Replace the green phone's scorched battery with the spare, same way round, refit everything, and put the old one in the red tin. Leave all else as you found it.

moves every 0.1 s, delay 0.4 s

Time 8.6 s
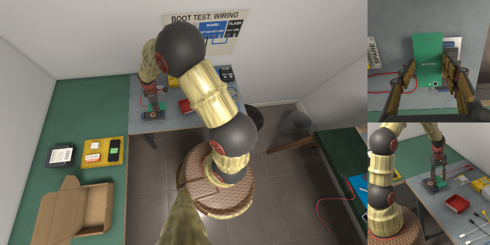C567 R460704364500600499512499401058e504556311

R503502502
hold
hold
hold
hold
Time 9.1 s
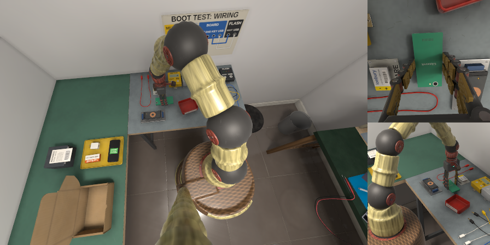C568 R469712378500600499511499401058e507563321

hold
R501498500
hold
hold
hold
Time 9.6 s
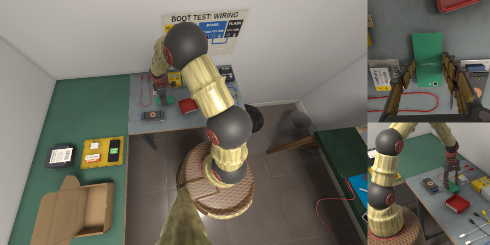C567 R469712379500600500512500401058e506563321

R500502500
R500505500
R501507499
R501505499
R501503499
R501502499500500500519
hold
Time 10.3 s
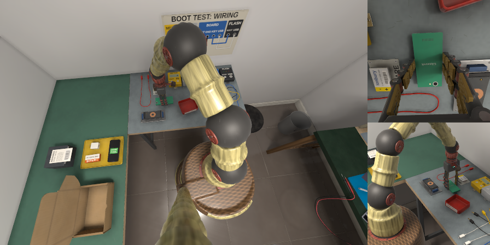C567 R469713379500600500512500401058e506564322

hold
hold
hold
hold
hold
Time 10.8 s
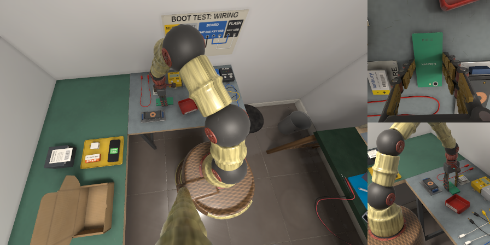C567 R469716379500600500512500401059e505565323

hold
hold
R501488498
R499478495500500500484
R491472484
R484474472
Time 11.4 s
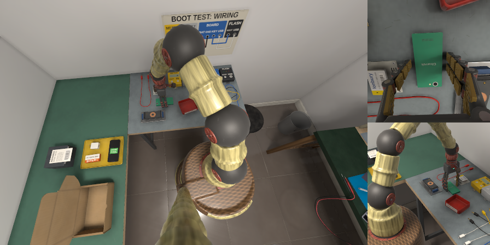C567 R469716379501600500512500401078e505566323

R478479464
R476486461
R476491459
R477495460500500501500
R481499467
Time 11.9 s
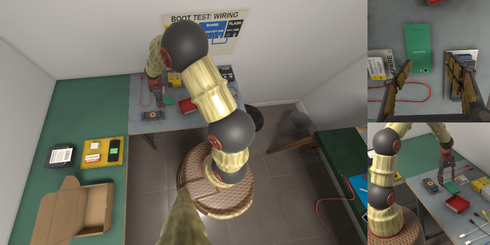C567 R463705371501600500511500401070e506559315

R487503476
R493503488
hold
R501498499
hold
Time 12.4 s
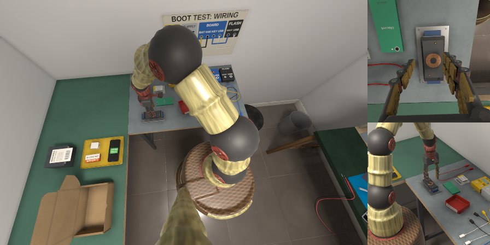C567 R452702353500600501511501401062e501554304

hold
hold
hold
R501499499
hold
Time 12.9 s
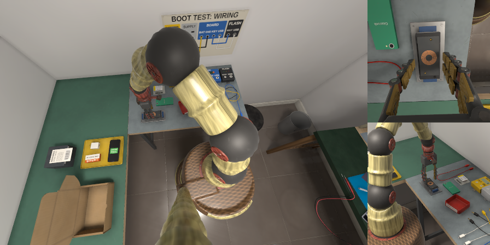C567 R450703350500600500511500401062e500554303

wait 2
R503502499
R504507499
R503510499
R501509500
R501506500
R502504499
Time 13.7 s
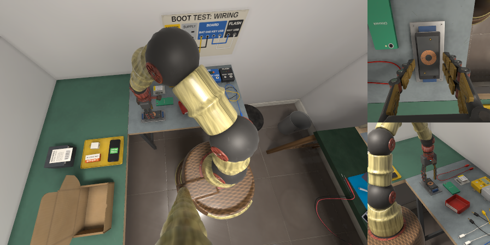C567 R450704350500600500511500401062e500554303

hold
R501499499
R501498500500500500478
hold
hold
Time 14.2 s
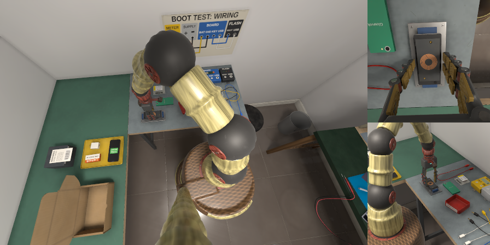C567 R451709350500600500511500401062e498557305

R501498499
hold
hold
hold
hold
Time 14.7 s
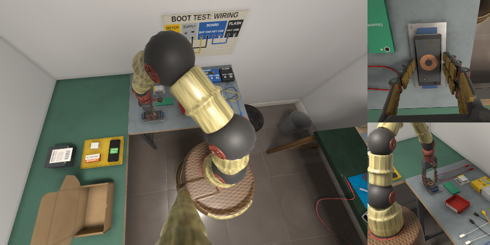C567 R451709350500600500511500401061e498557305

hold
hold
R500492499
R496485499500500499500
R484484497500500496500
